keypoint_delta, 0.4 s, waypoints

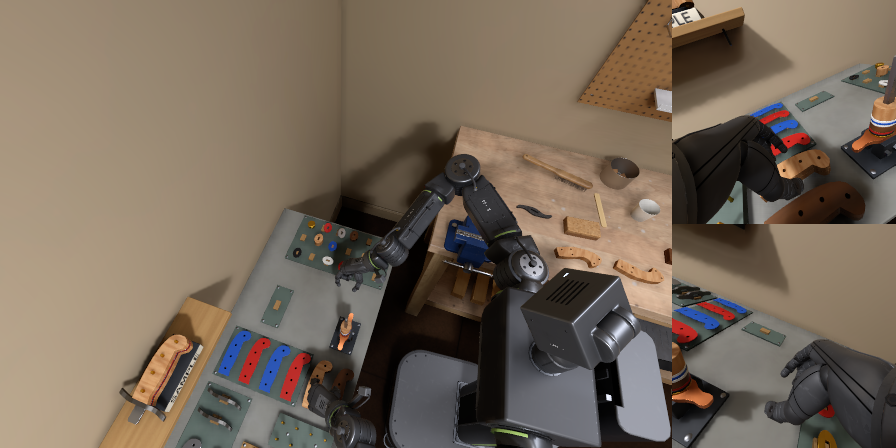R 24 1054 408, -17 91 -38, -94 -3 34, 23, tips 13 15 104, 12 64 105, 6 37 62, -8 34 56, -18 33 49. L -35 1039 127, 10 92 39, 93 5 -37, 24, tips 13 -14 104, 13 -64 106, 6 -36 62, -8 -34 55, -18 -33 50. Base. Camera 1122, -1 86 51, 100 1 0

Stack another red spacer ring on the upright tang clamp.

R499530597504501498495500501t500500500i500500500m500500500r500500500l500500501 L500500500500500501500500501t500500500i500500500m500500500r500500499l500500500 B500500500
